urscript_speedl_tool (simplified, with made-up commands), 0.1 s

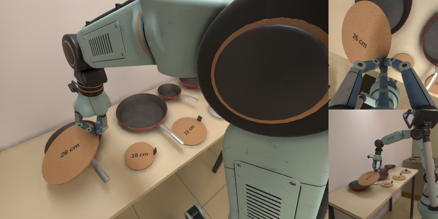R -220 386 309, -20 98 -9, 88 21 42, 0, tips 0 -9 146, 6 4 145, -4 5 145. Base. Camera 571, 0 69 72, 100 0 0

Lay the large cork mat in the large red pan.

speedl(in_tool([0.143, 0.211, -0.044, -0.16, -0.06, -0.23]), a=5)
rq_move(211)
set_thumb([0.000, 0.000, 0.000])
set_index([0.000, 0.000, 0.000])
set_middle([0.000, 0.000, 0.000])
set_base([0.000, 0.000, 0.00])
